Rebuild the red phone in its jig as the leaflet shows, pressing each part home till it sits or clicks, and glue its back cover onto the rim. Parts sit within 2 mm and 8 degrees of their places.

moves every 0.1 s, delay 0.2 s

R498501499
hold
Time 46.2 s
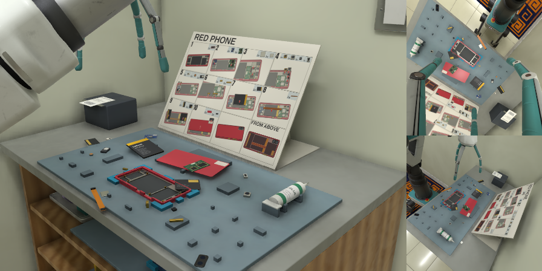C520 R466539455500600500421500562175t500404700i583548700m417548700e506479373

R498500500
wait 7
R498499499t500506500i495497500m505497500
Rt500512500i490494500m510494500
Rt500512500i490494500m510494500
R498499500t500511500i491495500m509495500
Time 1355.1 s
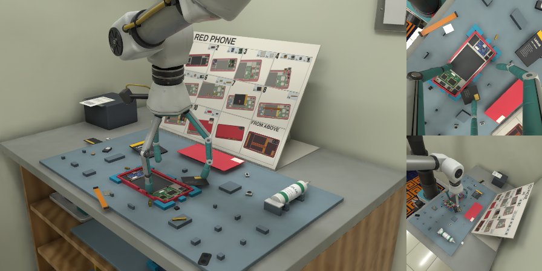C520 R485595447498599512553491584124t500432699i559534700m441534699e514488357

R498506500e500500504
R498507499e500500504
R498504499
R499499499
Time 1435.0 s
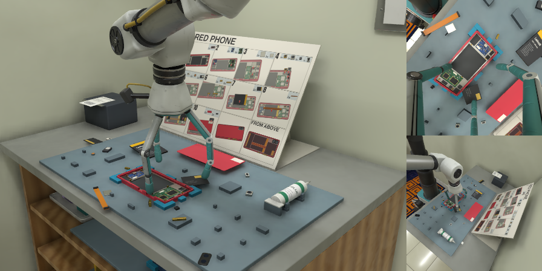C520 R486595446498599512553491584124t500431699i559534700m441534699e514487356

Rt500501501
hold
hold
Rt500500501
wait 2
R499502499t500500501e501497501
R499499499
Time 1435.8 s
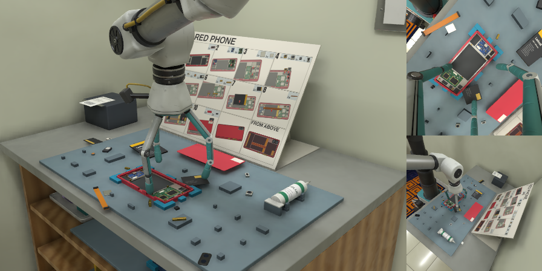C520 R486595446498599511553492584124t500432699i559534700m441534699e514487357

R499498499
hold
R499503499
R498507500
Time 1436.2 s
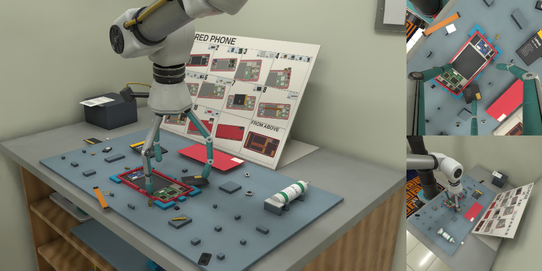C520 R486595446498599511554492584124t500432700i559534700m441534699e514486357

hold
hold
R499506499t500500499
hold
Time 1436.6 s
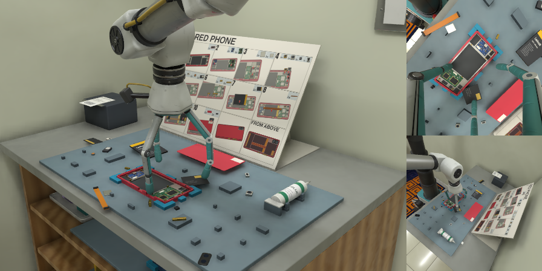C520 R486595446497599511553492584123t500432700i559534700m441534699e514487357

hold
hold
Rt500500501
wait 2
R499504499t500499501
R499501499
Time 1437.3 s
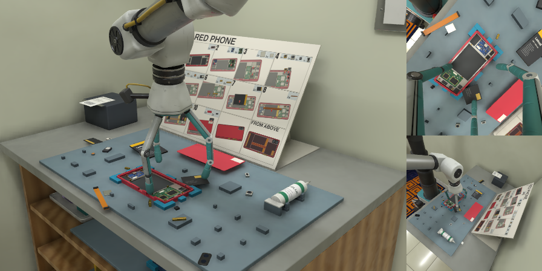C520 R486595446498599511554492584123t500432699i559534700m441534699e514487357

R499499499
R499498499
R499499499
R498503499
R498507499
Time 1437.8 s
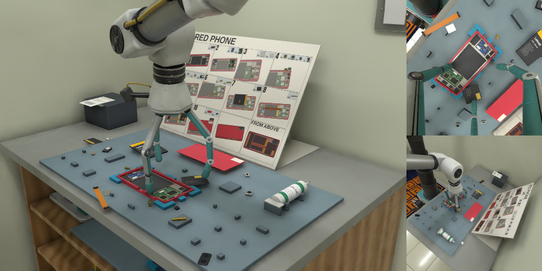C520 R486595446498599511554492584124t500431700i559534700m441534699e514486357

hold
hold
R499506499
Rt500499500
